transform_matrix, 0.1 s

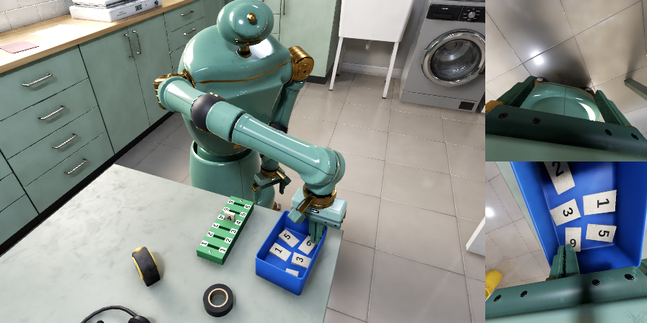R 763 -102 750, 9 3 -100, -85 -52 -9, 2. L 347 32 477, 0 0 -100, 0 -100 0, 110. Camera 1109 -470 1349, -71 36 -61, 47 88 -2
right matrix: 0.524 -0.847 0.088 0.763 -0.852 -0.524 0.026 -0.102 0.024 -0.089 -0.996 0.750; gripper: 0.002
left matrix: 1.000 0.001 -0.002 0.347 0.001 -1.000 0.000 0.032 -0.002 0.000 -1.000 0.477; gripper: 0.110

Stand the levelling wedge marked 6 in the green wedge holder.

right matrix: 0.524 -0.847 0.088 0.764 -0.852 -0.524 0.026 -0.100 0.024 -0.088 -0.996 0.745; gripper: 0.006
